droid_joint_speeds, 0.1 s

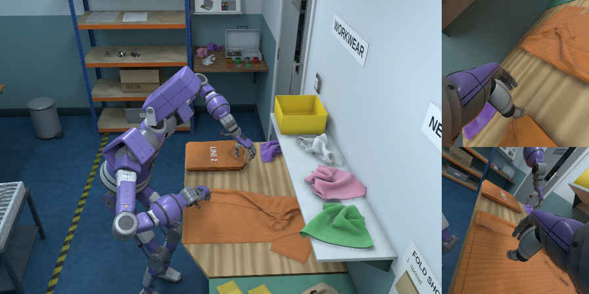R joints 66 59 -61 131 90 -48 -37, 326 -47 892, 0 26 -97, -1 97 26, 35, tips 15 22 124, 21 72 125, 4 72 125, -13 72 122. L joints 61 101 -59 130 48 -38 55, 396 368 902, 0 0 -100, -100 0 0, 55, tips 15 -12 124, 21 -81 125, 4 -82 125, -13 -82 122. Torso joints 421. Base. Camera 932 -1293 2141, -31 77 -56, 92 38 1

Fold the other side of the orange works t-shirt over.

[0.00, 0.00, 0.00, 0.01, 0.00, 0.00, 0.00, 0.63, 0.000, 0.000, 0.000, 0.000, 0.000, 0.000, 0.000, 0.000, 0.000, 0.000, 0.000, 0.000, 0.00, 0.02, 0.00, 0.01, 0.01, 0.01, 0.00, 0.43, 0.000, 0.000, 0.000, 0.000, 0.000, 0.000, 0.000, 0.000, 0.000, 0.000, 0.000, 0.000, 0.000, 0.000, 0.000, 0.00]
